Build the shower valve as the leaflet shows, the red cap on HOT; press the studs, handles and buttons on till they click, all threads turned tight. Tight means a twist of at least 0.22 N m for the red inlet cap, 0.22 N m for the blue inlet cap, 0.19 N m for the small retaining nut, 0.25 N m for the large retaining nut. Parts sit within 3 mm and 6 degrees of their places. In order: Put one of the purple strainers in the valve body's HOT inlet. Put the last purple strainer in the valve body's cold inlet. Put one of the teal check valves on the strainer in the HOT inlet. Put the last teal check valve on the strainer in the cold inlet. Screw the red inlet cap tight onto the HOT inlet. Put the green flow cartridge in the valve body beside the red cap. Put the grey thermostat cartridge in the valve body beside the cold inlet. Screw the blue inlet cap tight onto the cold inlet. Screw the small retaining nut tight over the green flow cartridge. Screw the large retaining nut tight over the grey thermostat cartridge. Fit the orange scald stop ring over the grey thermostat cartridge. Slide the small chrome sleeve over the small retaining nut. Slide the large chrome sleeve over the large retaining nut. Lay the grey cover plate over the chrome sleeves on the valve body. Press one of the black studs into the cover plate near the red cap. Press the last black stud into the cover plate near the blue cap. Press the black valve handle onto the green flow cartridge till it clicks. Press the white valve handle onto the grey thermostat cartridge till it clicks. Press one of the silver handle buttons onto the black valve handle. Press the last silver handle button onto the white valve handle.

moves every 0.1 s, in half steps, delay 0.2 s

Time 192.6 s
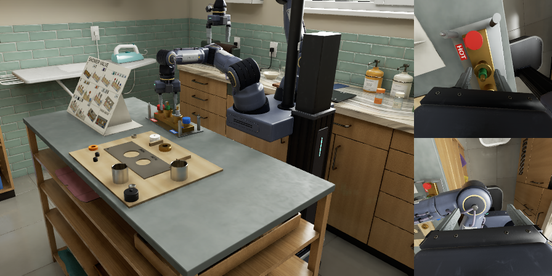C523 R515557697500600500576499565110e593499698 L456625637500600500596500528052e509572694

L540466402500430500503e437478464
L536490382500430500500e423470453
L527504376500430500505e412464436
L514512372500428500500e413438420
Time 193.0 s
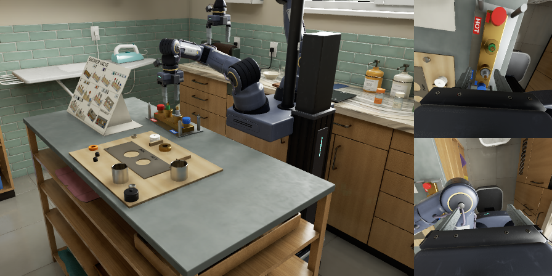C523 R515557697500600500576499565110e593499698 L462611621500600500570500571052e499570690

L504512371500428500500e417430407
L498512372500430498500e415464397
L493512369498430498505e415498385
L491514368498430500500e420520380
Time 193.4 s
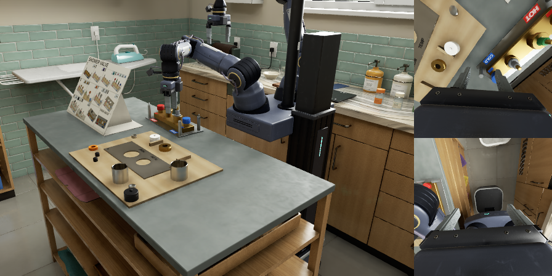C523 R514557697500600500576500565110e593498699 L464614594500600501524499597057e480559673

L491516376498430502500e437520381
L494528385498428500500e450528389
L496540407500432500500e464536409
L497542446500450502500e479536449
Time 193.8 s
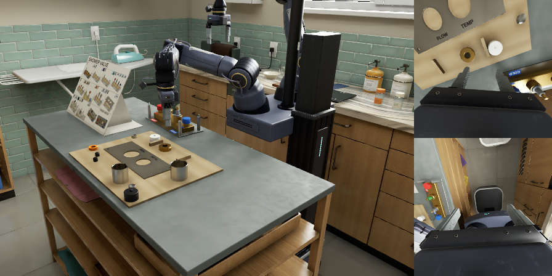C523 R514557697500600500576499565110e593499699 L462618566500600500471500596062e463560647

L499536480498470502500
L502522498498488500500
hold
hold
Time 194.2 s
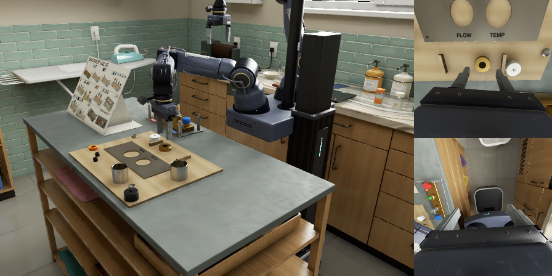C523 R514557697500600500576499565110e593499699 L461626556500600500442500582062e458567634

L502498500500500502500
hold
hold
L502504502
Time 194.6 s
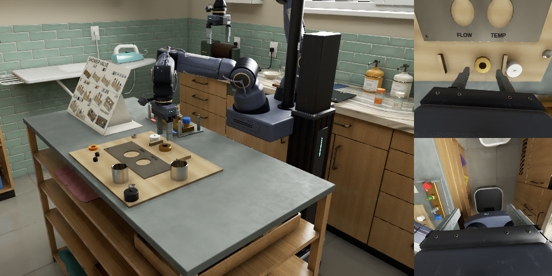C523 R514557697501600500576499565110e593499699 L461626556500600500442500582062e458567634

L502512502
L502524500
L504534497
L504538497e497524496
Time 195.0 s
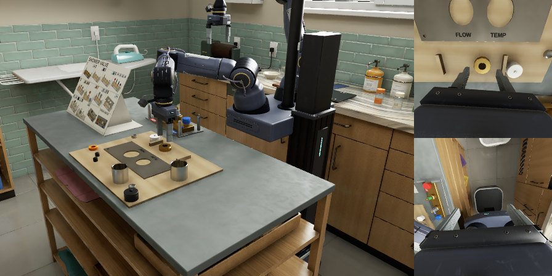C523 R514557697501600500576499565110e593499699 L461628556500600500442500582062e458568634

L504538499e498526498
L502528502e498522502
L502516500
hold
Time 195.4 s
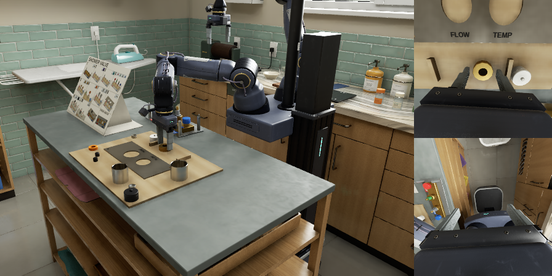C523 R514557697501600500576499565110e593499699 L461637556500600500442500582062e457572634

hold
L502498500500500500475
L502498502
hold
hold
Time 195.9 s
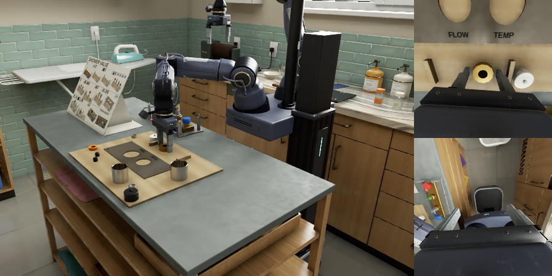C523 R514557697501600500576499565110e593498699 L461638556500600500442500582062e457574634

hold
hold
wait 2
L502484500
L503468504500494500500
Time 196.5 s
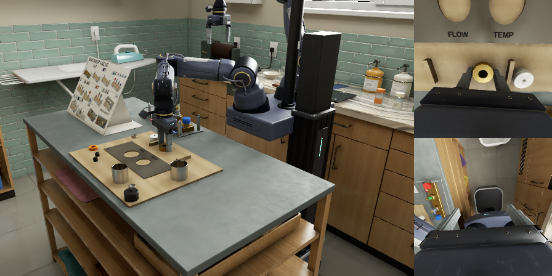C523 R514557697501600500576499565110e593498699 L461638556500600500442500582048e457574634

L504446522500468500500e508472523
L506430544500438500500e516468544
L508428572500422500500e525476573
L510438594502416500500e535484593
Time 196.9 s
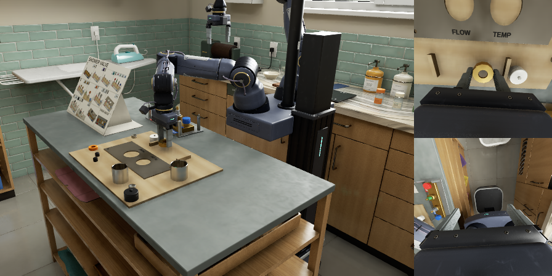C523 R514557697501600500576499565110e593498699 L461632558500600500435500576048e458570636

L512448605502414500500e546486600
L512456605502416500500e558472600
L510458606502418500500e574450601
L512458605502418500500e588444596
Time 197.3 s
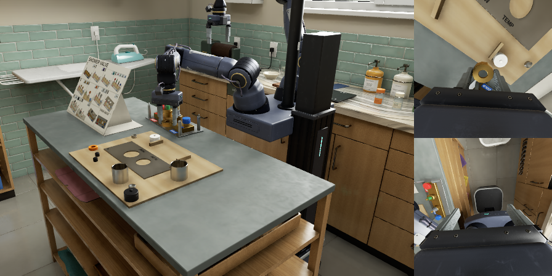C523 R514557697501600500576499565110e593499699 L463619577500600500403500524048e465566655

L512456605500416500500
L514456605500416500500e568548577
L516466603502416500500e561576571
L519484598502414500500
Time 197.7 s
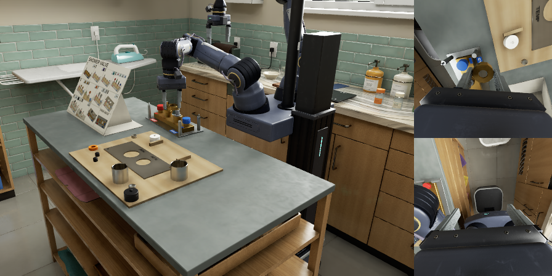C523 R515557697501600500576499565110e593498698 L465609600500600499407499462048e483557676

L515528562502416500500e556536541
L508566525502420500500e536514522
L505566505502440500500e518512511
L502540500500466500500e509502505
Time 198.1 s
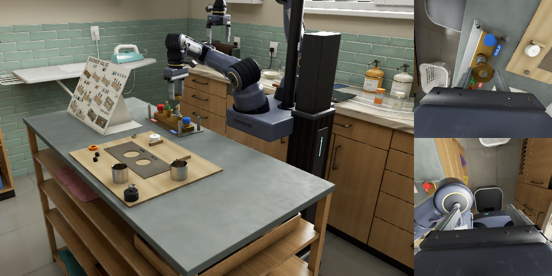C523 R515557697501600500576499565110e593499698 L468608619500600499447499415048e497570688

L502518500500484500500e507496505
hold
hold
hold
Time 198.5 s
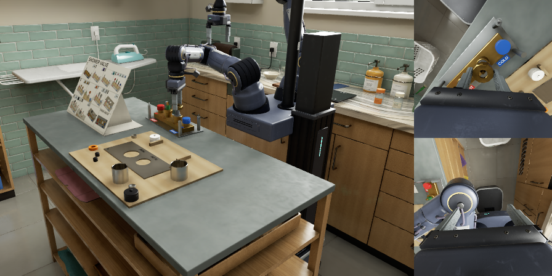C523 R514557697500600500576499565110e593498698 L468618620501600500476500403048e499570690

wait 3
L502500498
L502506498
L502508500
L502508500
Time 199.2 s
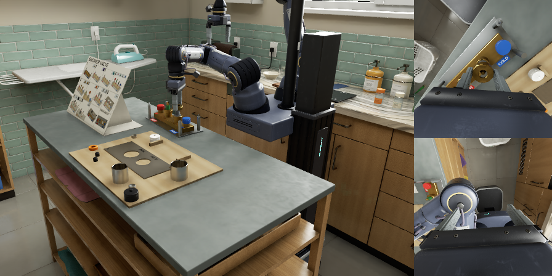C523 R514557697500600500576499565110e593498698 L468618620500600500476500403048e499570690

L502508500
L502508500e505498503
L502508500e504492501
L502508500e502498502
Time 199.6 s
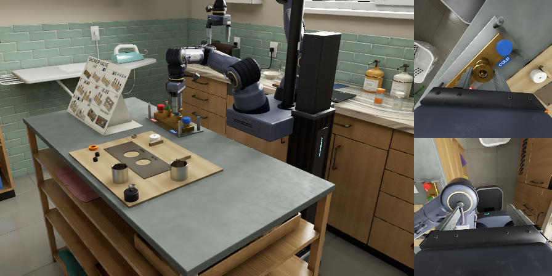C523 R514557697500600500576499565110e593498698 L468621620501600500476500403048e499572690

L502508498e500506502
L502508498e500508502
L504508499e502502502
L504508499e504488501
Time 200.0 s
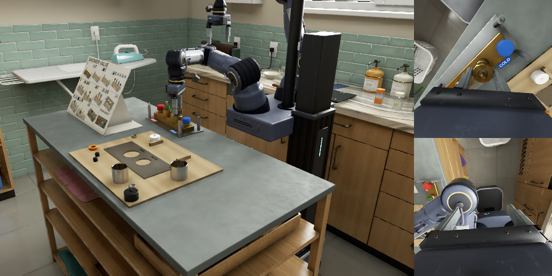C523 R514557697500600500576499565110e593498698 L468623620500600500476500403048e500571690

L502508500e505490503
L502508500e502500502
L502508500e503506504
L502508500e503506504
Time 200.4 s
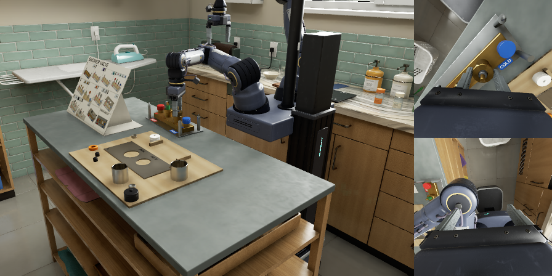C523 R514557697500600500576499565110e593499698 L468625620501600500476500403048e500570690

L502506500e503504504
hold
hold
L500502498500546502500
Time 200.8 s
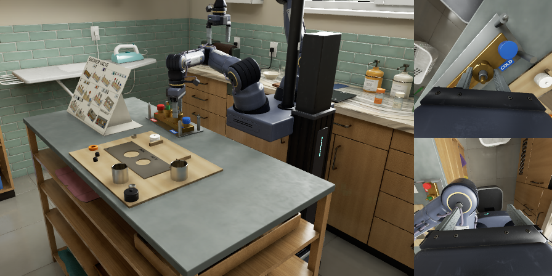C523 R515557697500600500576500565110e593499698 L468627620501600500476500403048e500571691

L500502498500592502500e500504502
L500502498500610502500e498512500
L500502498500612500500
L500502498500612500500e500498500
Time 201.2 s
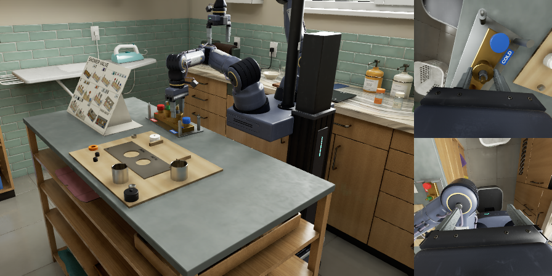C523 R515557697500600500576500565110e593498698 L468627620500600500438500422048e500570691

L499502496500614502500e498506500
L499502496500610502500e500498502
L499502496498612502500e500502498
L499502496498614502500e500510500
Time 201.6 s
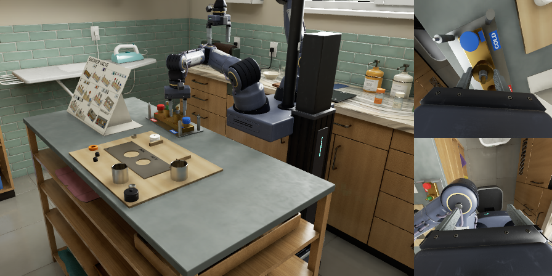C523 R515557697500600500576500565110e593499698 L468627620500600501400500493048e500570691

L497502496498612502500
L497502496498612502500e500504498
L497502496500612502500e498510500
L497502496500612502500e500502502
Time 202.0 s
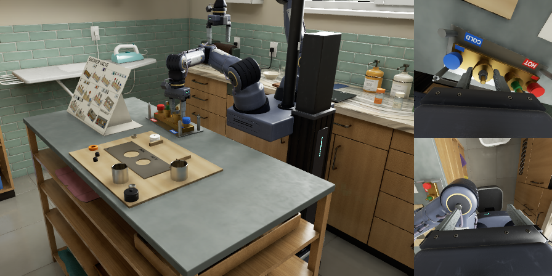C523 R515557697500600500576500565110e593498698 L469627620501600500427501569048e501570691

L496502499500612502500e500502500
L496502499500614502500e500502500
L496502499500612502500e500496498
L496502499500612502500e500502500
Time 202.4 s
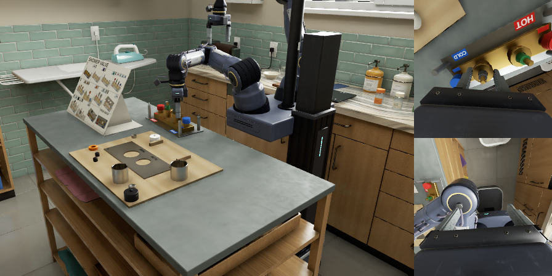C523 R515557697500600500576500565110e593499698 L469627620501600500501500600048e501570691

L496502499500610502500e498508498
L496502501502612502500e498498498
L496502501502614502500e498504500
L498502500502612502500e498504500
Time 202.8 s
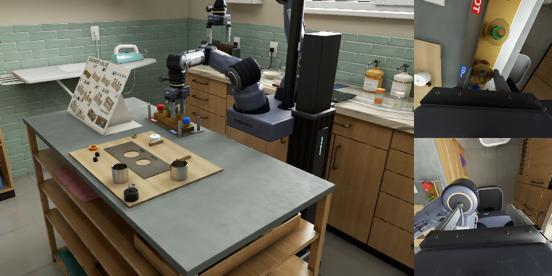C523 R515557697500600500576500565110e593499698 L469627619501600499574500567048e501571691

L498502500500604502500
L498502500500564502500
L498502500500526502500
hold
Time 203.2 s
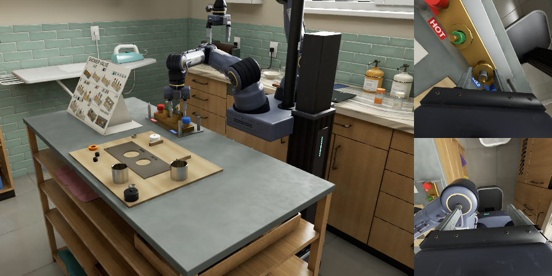C523 R515557697500600500576500565110e593498699 L468627619500600500600500497048e501570691

hold
L502498500500500500500
hold
hold
hold
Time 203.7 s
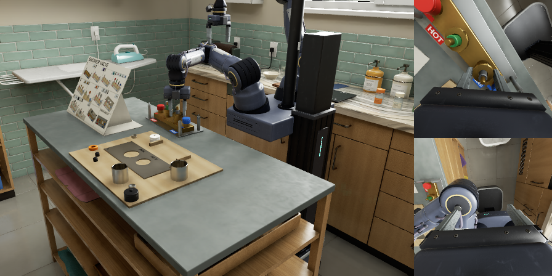C523 R515557697500600500576499565110e593498699 L468627619500600500600500492048e501569691

L502500500500500500510
L502500500500500500507
hold
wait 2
L502498498
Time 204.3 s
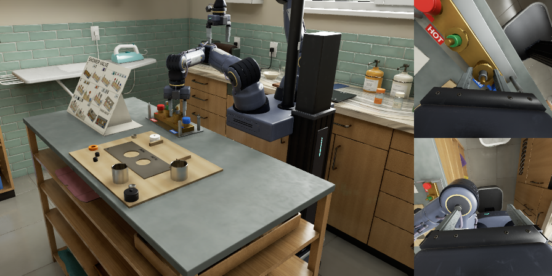C523 R514557697500600500576499565110e593498699 L468627619500600500600500492054e501569691

L502498498500498500500
L502498500500500500500
hold
hold
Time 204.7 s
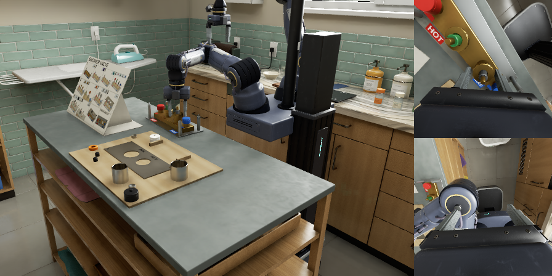C523 R514557697500600500576499565110e593498698 L468627619501600500600499493055e501569691

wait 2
L502500500500506500481e500510502
L502500500500532500500e498512498
L502498498500542500500
L502498498500526500500
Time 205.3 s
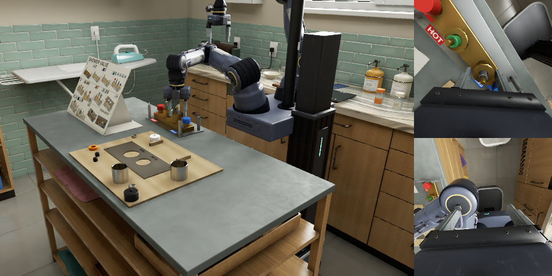C523 R515557697500600500576499565110e593498698 L468627620501600500600499490055e501569691

L502498500500508502500
L502498500
hold
hold
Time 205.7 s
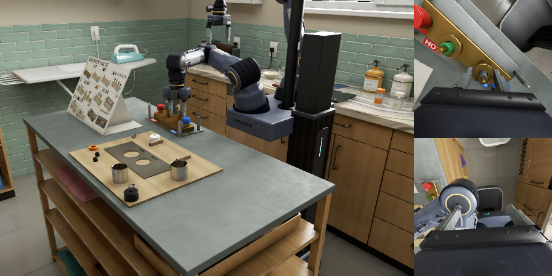C523 R515557697500600500576499565110e593498698 L468627619501600499596499471048e501569691

hold
L502498500500500500510
L502498500500500500508
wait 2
L502498500500478500500
L502498500500436500500e500508502
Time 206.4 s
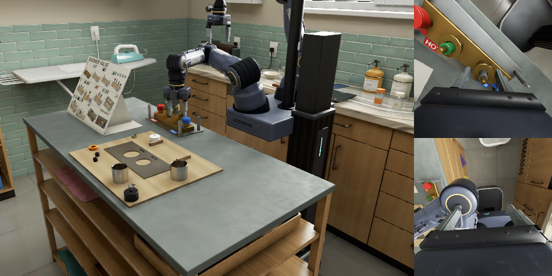C523 R514557697500600500576499565110e593498698 L468627619501600499596499471058e501569691

L502500500500406500500
L502500500500398500500e498516500
L504498499500400500500e498518500
L504498499500400500500e498516500
